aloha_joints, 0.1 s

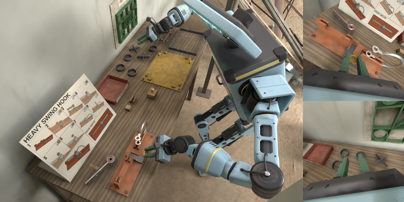R joints 97 93 -74 130 -139 49 62, 513 -440 169, 81 -7 -58, -8 -100 0, 30. L joints 115 72 -105 121 -141 38 65, 556 304 77, 72 -23 -66, -21 -97 12, 21. Torso joints 384. Base. Camera 604 755 1001, -9 -63 -77, -99 14 1
[2.009, 1.264, -1.834, 2.113, -2.463, 0.666, 1.138, 0.19, 1.687, 1.623, -1.291, 2.261, -2.426, 0.848, 1.076, 0.27, 0.384, 0.000, 0.000, 0.000]

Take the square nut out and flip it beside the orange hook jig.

[2.068, 1.319, -1.837, 2.144, -2.182, 0.677, 1.020, 0.00, 1.687, 1.623, -1.291, 2.261, -2.426, 0.849, 1.076, 0.27, 0.384, 0.000, 0.000, 0.000]
